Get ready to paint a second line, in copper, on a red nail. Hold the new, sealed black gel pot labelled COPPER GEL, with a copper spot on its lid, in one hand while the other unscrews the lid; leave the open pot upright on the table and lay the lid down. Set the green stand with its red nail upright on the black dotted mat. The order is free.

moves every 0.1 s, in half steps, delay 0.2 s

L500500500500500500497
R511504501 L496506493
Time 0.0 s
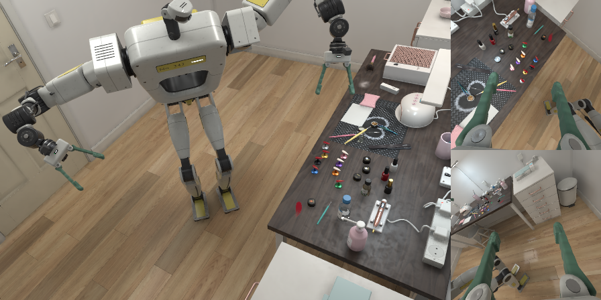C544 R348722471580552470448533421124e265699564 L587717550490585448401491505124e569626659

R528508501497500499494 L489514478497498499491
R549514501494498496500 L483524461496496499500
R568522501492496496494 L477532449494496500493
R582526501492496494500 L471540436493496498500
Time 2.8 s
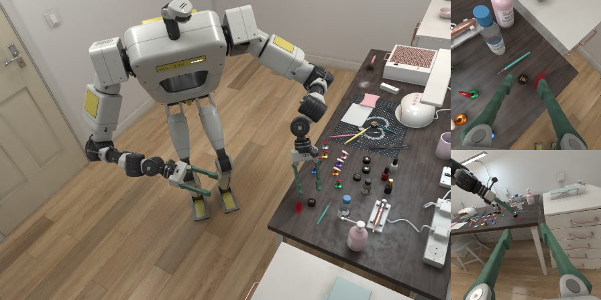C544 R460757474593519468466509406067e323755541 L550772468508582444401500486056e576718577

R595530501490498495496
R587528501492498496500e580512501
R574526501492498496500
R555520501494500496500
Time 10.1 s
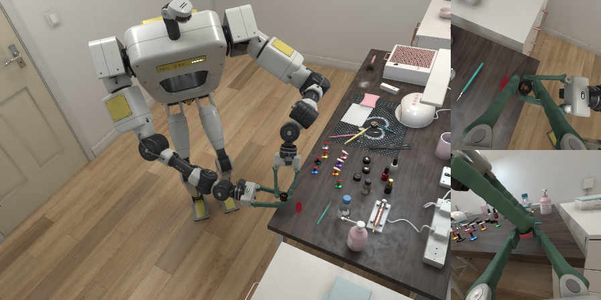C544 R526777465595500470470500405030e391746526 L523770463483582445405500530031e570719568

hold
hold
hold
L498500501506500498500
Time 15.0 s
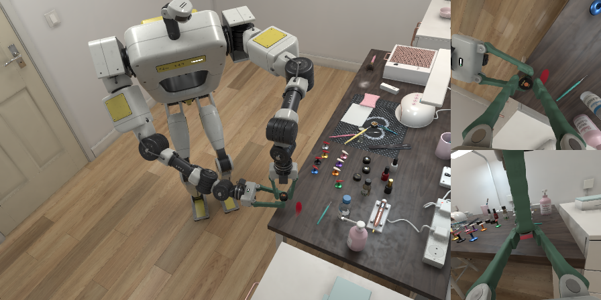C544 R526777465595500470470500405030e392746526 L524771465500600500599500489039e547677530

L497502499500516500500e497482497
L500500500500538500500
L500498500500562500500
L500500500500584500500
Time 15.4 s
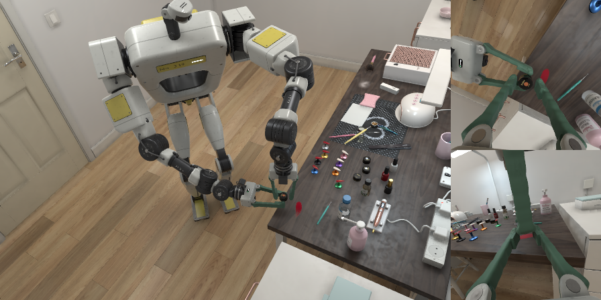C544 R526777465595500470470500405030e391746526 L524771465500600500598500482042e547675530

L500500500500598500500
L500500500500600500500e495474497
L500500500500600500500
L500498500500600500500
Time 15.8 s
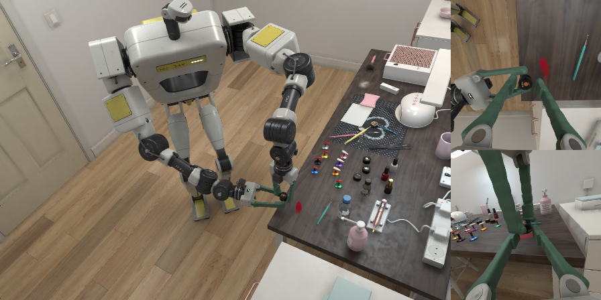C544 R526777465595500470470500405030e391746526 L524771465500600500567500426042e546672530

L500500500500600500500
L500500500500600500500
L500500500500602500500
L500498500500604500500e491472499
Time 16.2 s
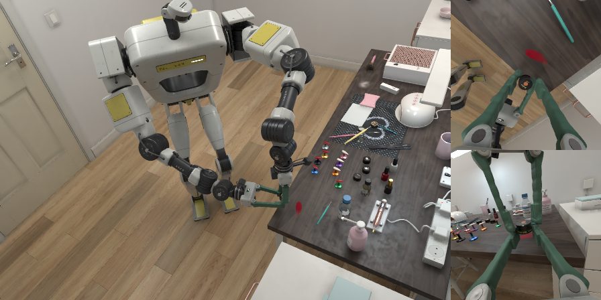C544 R526777465595500470470500405030e392746527 L524771465500600500497500400042e545667529

L500500500500606500500
L500500500500604500500
L500500500500604500500
L500500500498606501500e490468501
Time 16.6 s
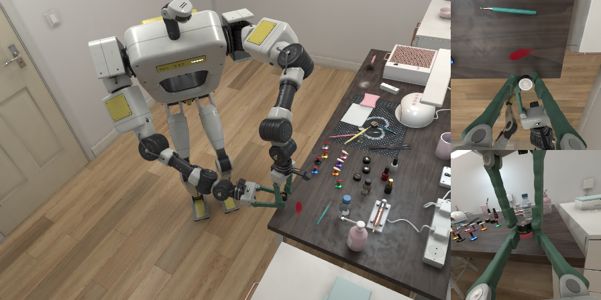C544 R526777465595500470470500405030e391746526 L524771465500600500427501432042e543662529

L500500500500608500500
L500498500500592500500e491484499
R500500500 L500500500500570500500e504504501
L503502501501540502500
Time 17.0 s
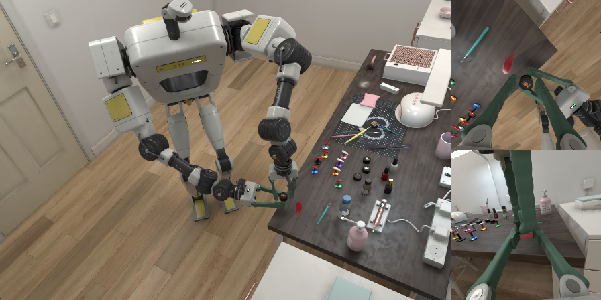C544 R526777465595500470470500405030e391746526 L524771465500600500400500496042e540656528

L502500499501516502500
hold
L498500501500500500460
L498500501500498500460
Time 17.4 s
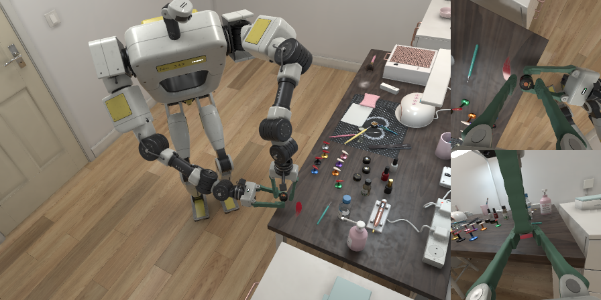C544 R526777465595500470470500405030e391746526 L524771465500600500405500531042e541656528

L500500500500498500460
L502500499500500500462
hold
hold
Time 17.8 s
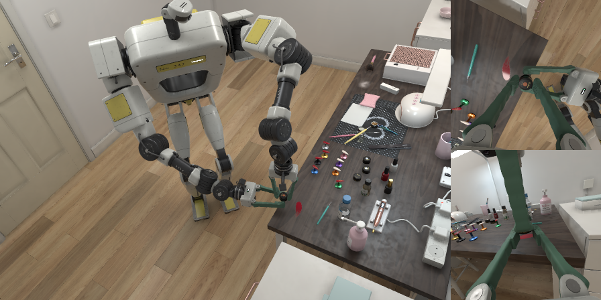C544 R526777465595500470470500405030e392746526 L524771465500600500405499530031e541656528

hold
L500500500499482498500e508514499
L500500500499460498500
L500502500500434500500
L502500499500410500500
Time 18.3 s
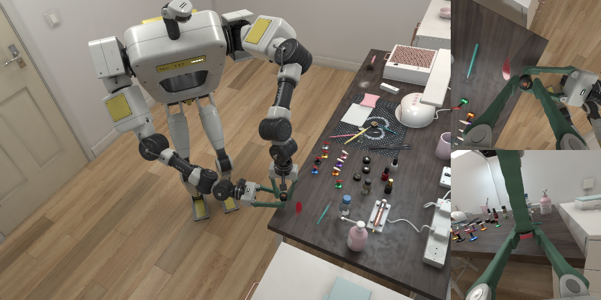C544 R526777465595500470470500405030e392746526 L524771465500600500404500529031e541657528

L502500499500404500500
L500500500500410500500
L500500500500412500500
L500500500500406500500e504512501
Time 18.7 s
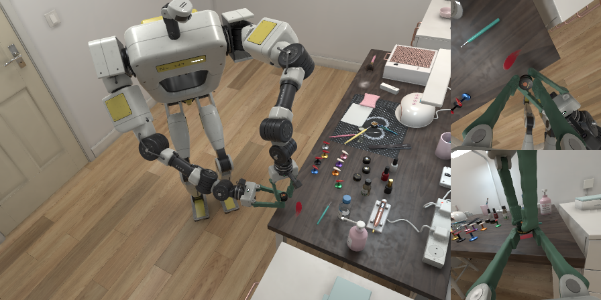C544 R526777465595500470470500405030e392746527 L524771465500600500406500465031e544663529

L500500500502400499500
L500500500502400499500
L500500500500400500500
L500500500500400500500
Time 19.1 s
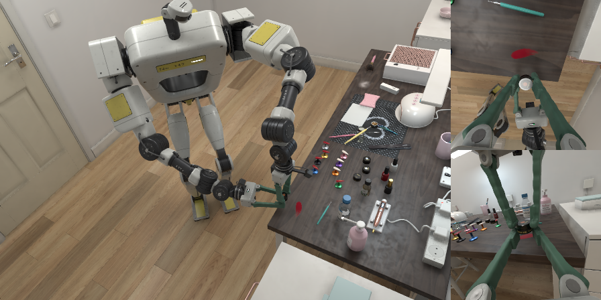C544 R526777465595500470470500405030e392746526 L524771465500600500444499417031e546666529

L500500500502400499500
L500500500502400499500
L500500500502400499500e498516501
L500500500501400502500
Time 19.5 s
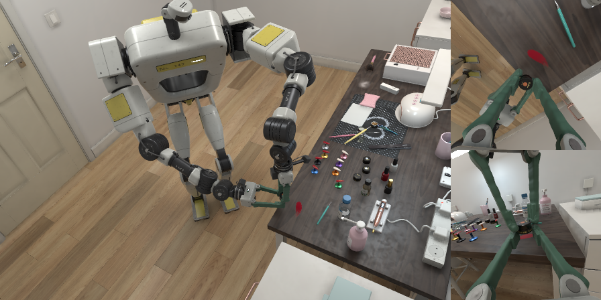C544 R526777465595500470470501405030e392746526 L524771465500600499526499403031e547672530

L499500498501400502500
L499500498500406500500e498510501
L500500500500422500500e497494497
L500498500500442500500e497482497
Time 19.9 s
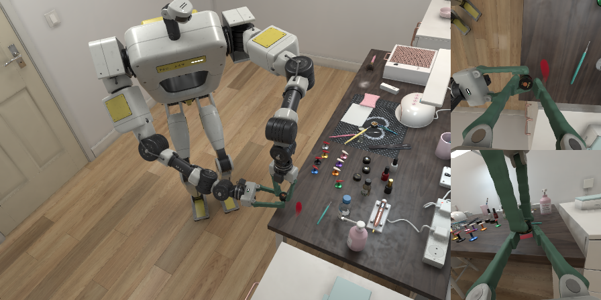C544 R526777464595500470470500405030e391746526 L524771465500600500585500448031e547676530

L499490498500470500500
L499486498e501482502
L499488498
L499492498500500500500
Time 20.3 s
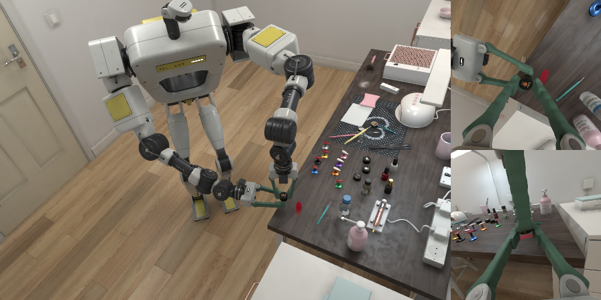C544 R526777465595500470470500405030e392746526 L524770465500600500599500490031e547674530

hold
hold
L506494506500510500500e508484506
L515490514500522500500e516466511
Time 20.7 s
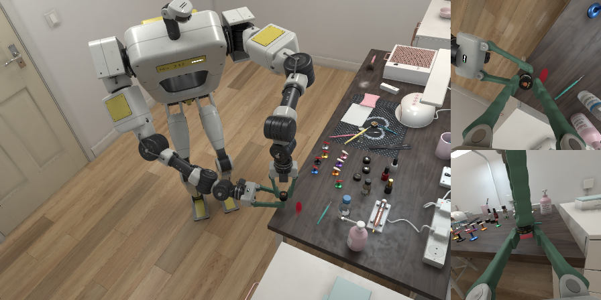C544 R526777465595500470470500405030e391746526 L524768465500600500600500490031e547672530

L528490522500542500500e526456521
L540496533500560500500e536458528
L549500541501570502500e545464534
L552500544501574502500
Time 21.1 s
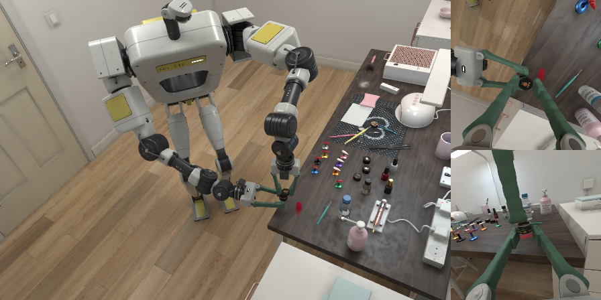C544 R526777465595500470470500405030e391746526 L527767468501600500596499473031e550666532

L552500542500576500500
L548502539500576500500
L536514528502574499500
L520528517502574499500e503492503
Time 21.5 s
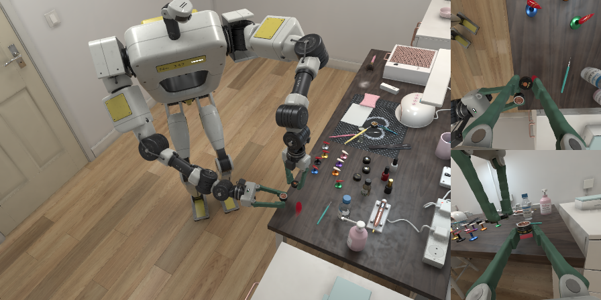C544 R526777465595500470470500405030e391746526 L538767477500600500567500426031e560660540

L506540506500574500500e501514497
L502542499500574500508e498526494
Re497502497 L502548499500562500500e498530494
L500546500497548499500e503538497
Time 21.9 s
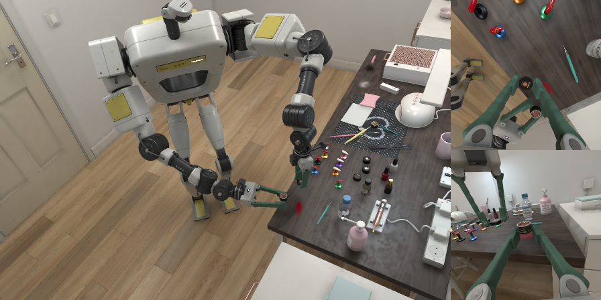C544 R526777465595500470470500405030e392746526 L543772481500600500517500401031e563660543

L499540498497526499500
L501538502500508500500
L500524500
L500514500500500500513
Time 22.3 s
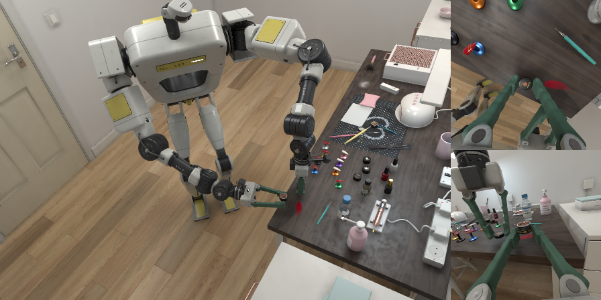C544 R526777465595500470470500405030e391745526 L543782481500600500480500402031e562667541

L500506500
hold
L500502500
hold
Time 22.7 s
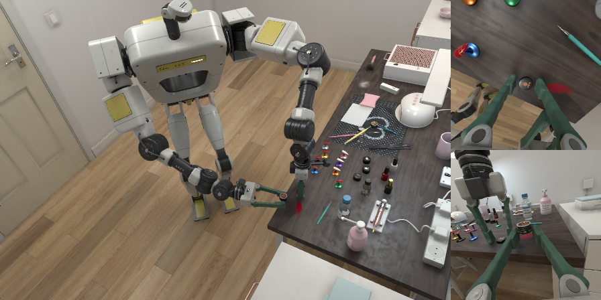C544 R526777465595500470470500405030e391746526 L544786481500600500480500402044e562670541

hold
L500486500500502500500
L500472500497506499500
L499460498492520496500
L499454498487536492500
L501448497482550489500
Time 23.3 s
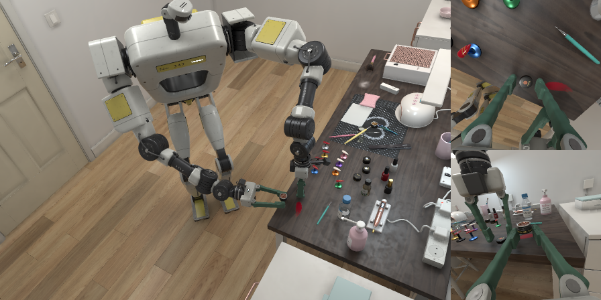C544 R526777465595500470470500405030e391746526 L544783481500600499478499402044e563668542

L501446496477560488500
L498448494477566487500e536472547
L492454490477566487500e536484547
L478470478477564487500e526492534
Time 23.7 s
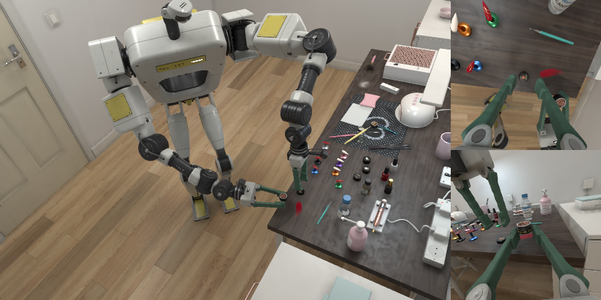C544 R526777465595500470470500405030e391746526 L544772480505599485445490417044e569659549

L461486464475564487500e511500513
L453500460477566487500e506506506
L453500459477566487500e511522509
Re497500499 L453498460475564487500e517534513
